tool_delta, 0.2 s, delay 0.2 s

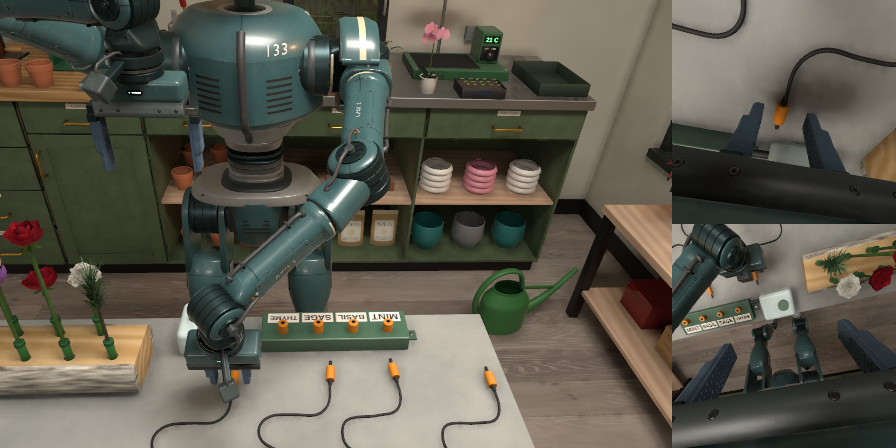R -239 333 630, 0 100 0, -100 0 -6, 110. L -150 703 567, -2 97 26, -100 -1 -5, 44. Base. Camera 1562, 2 56 83, 100 -4 0

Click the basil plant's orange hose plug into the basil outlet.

R500500500 L498499505500500500490 B500500500
